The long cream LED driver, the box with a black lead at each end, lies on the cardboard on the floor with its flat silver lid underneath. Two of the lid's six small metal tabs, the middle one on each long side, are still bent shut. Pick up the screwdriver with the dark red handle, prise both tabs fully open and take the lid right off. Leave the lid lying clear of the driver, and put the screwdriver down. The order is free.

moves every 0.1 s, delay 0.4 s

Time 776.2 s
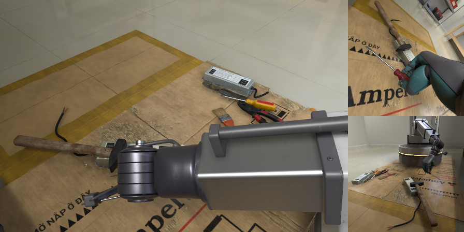C543 R476631338509600500469503595016t516529622i522559622m504559623r488557619l472554607e507572308

R493493508504486498500
R492493507504486498500
R492493507504485498500
R491494507504485499500
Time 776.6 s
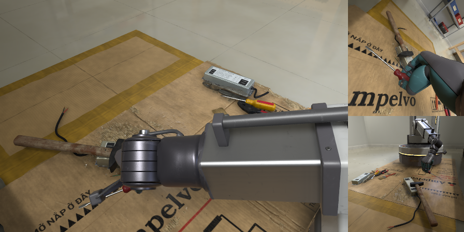C543 R474629341511599505452501587016t515529622i522559622m504559623r488557619l472554607e508570311

R491493507505485499500
R491493506506485498500
R491493506507485498500
R490493506507484498500
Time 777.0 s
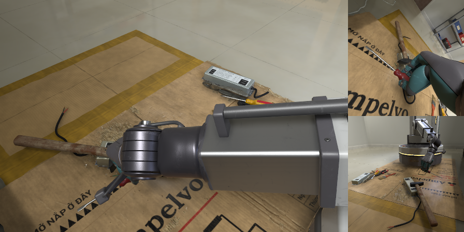C543 R470626345512598513434498575016t515528622i522559622m504559623r488557619l472554607e508569313

R489492505507484498500
R489492504507484498500
R489492503508484498500
R489493503509484498500
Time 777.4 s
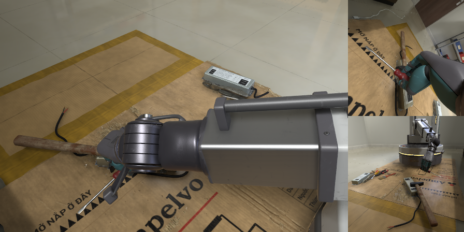C543 R466623347511596525419494558016t515528622i522559622m504559623r488557619l472554607e508568315

R489493502509484498500
R489493501510484498500
R489493500510484498500
R489494500510484498500
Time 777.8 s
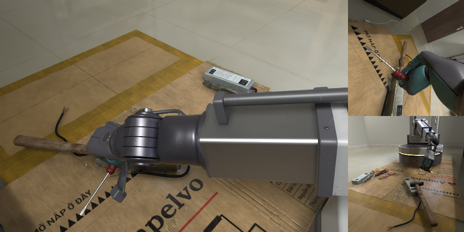C543 R461619349507592538408492537016t515528622i522559622m504559623r488557619l472554607e508567317

R489494499511484499500
R489494498511484499500
R490494497511485498500
R490495497512485498500
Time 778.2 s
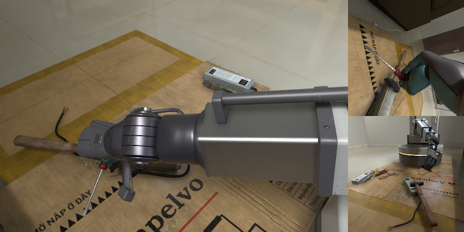C543 R456616350500585552401492513016t515528622i522559622m504559623r488557619l472554607e508567317

R491495496512485499500
R491496496512486499500
R491496495512486498500
R492497495512486498500t502543476r501491496
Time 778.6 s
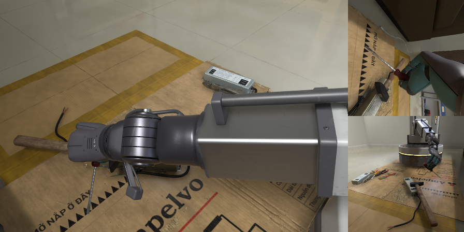C543 R452614350489576564401494490016t515528622i522559622m504559623r488557619l472554607e508568316

R493497494513486499500
R493498494512488499500
R496499496507492500500
hold
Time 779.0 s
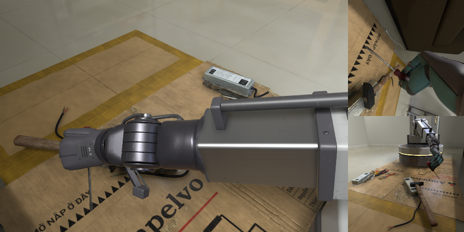C543 R447612348476564573405501469016t516528622i522559622m504559623r488557619l472554607e508569316

hold
hold
R500500500501499500500
R499501499504495502500
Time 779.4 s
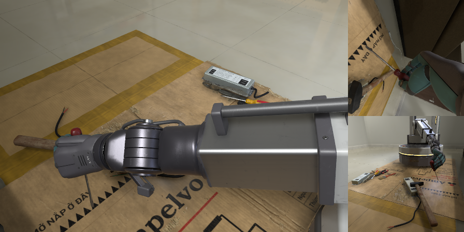C543 R445611346467555577409505458016t516528622i522559622m504558623r488556619l472554607e508571315

R499501496509488506500
R500500492514483510500
R502498489516481512500
R504496489515484512500
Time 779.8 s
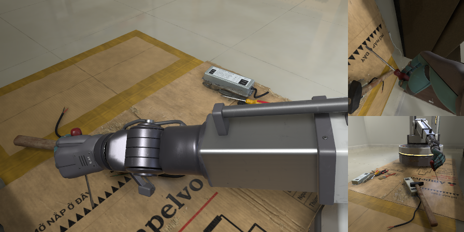C543 R445611346465553577411505456016t516528622i522559622m504558623r488556619l472554607e509571315

R504496493511489508500
R502498497505495504500
hold
R500500500
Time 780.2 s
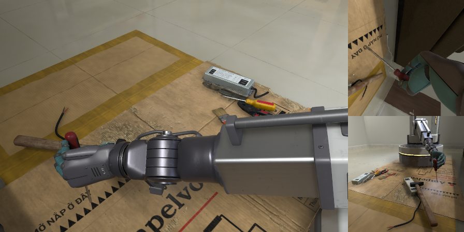C543 R445609342440530574423504436016t516528622i522559622m504558623r488556619l472554607e517579317

hold
hold
hold
hold
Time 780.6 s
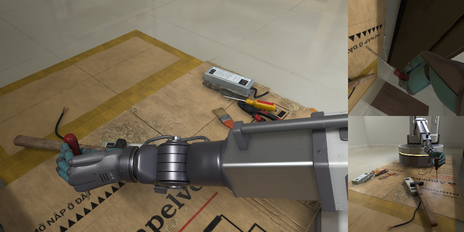C543 R445609341436524573426505433016t516528622i522559622m504558623r488556619l472554607e519581317

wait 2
R497501499503499500500
R494502498506497500500
R491503496508495499500
R489504496510494499500
R488504495511494499500
R489505495511494499500
R490506495511494499500
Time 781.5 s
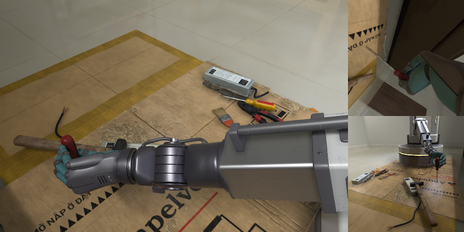C543 R443609340433519572429510431016t516528622i522559622m504558623r488556619l472554607e517582317

R489507496511494500500
R489507496511494500500
R490507496511493499500
R490507496511493499500
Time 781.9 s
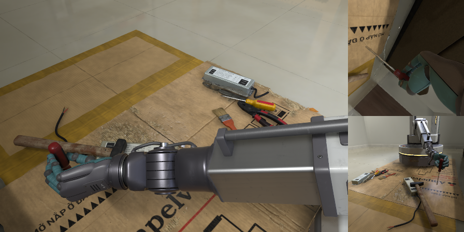C543 R438611338427509568435523427016t516528622i522559622m504558623r488556619l472554607e513585317

R490508496511494499500
R490509496511494499500
R491509496511494499500
R492509497511494499500
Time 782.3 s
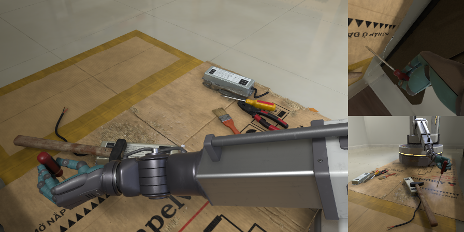C543 R433613336421499561442535426016t516528622i522559622m504559623r488556619l472554607e509589318

R492510497510494499500t503543476i497472488m501484492
R492511498510494499500
R492511498511494499500
R492511499511494500500
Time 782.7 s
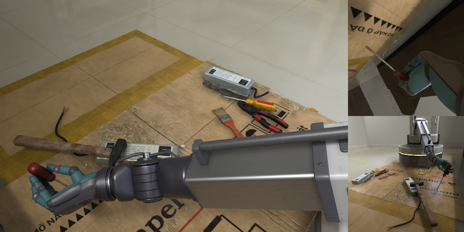C543 R429617334416491554449548429016t516528622i522559622m504559623r488556619l472554607e506593319

R493512499509495500500i498474489m496485493r501493497
R496512499505496499500
R499511500502498499500
R500509500
